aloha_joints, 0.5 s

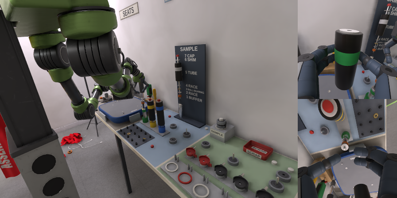R joints -48 52 58 -36 -92 -120, 587 242 261, -1 -1 -100, -94 33 0, 24, tips 0 -21 129, 12 20 130, -12 20 131. L joints 44 15 92 95 -105 18, 605 401 319, 93 -38 0, -38 -93 0, 41, tips 0 29 144, 12 -30 146, -12 -30 146. Torso joints 643. Base. Camera -128 -654 624, 62 71 -34, 72 -69 -12
[0.764, 0.270, 1.612, 1.658, -1.838, 0.321, 0.33, 0.000, 0.029, 0.144, 0.012, -0.030, 0.146, -0.012, -0.030, 0.146, -0.836, 0.909, 1.014, -0.636, -1.608, -2.101, 0.19, 0.000, -0.021, 0.129, 0.012, 0.020, 0.130, -0.012, 0.020, 0.131, 0.643, 0.000, 0.000, 0.000]

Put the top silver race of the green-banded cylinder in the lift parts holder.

[0.764, 0.270, 1.613, 1.659, -1.838, 0.322, 0.21, 0.000, -0.009, 0.128, 0.012, 0.005, 0.132, -0.012, 0.005, 0.132, -0.832, 0.951, 0.904, -0.636, -1.543, -2.057, 0.19, 0.000, -0.022, 0.129, 0.012, 0.020, 0.130, -0.012, 0.021, 0.130, 0.643, 0.000, 0.000, 0.000]
